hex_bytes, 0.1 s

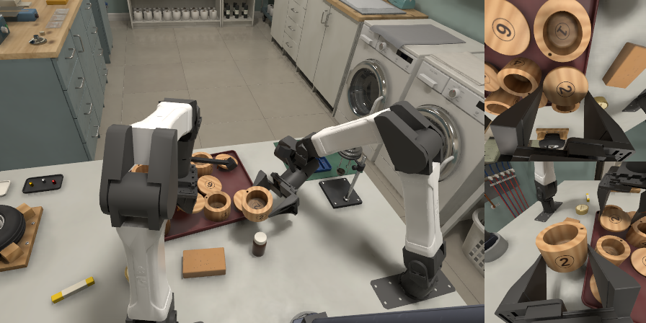R 80 580 488, -69 38 -62, -69 -8 72, 74. L -98 606 515, -18 98 -11, 15 -8 -99, 74. Camera 690, 4 67 74, 100 -6 0

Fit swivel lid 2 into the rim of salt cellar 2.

80080080080080080017685780A72B87C83E869132
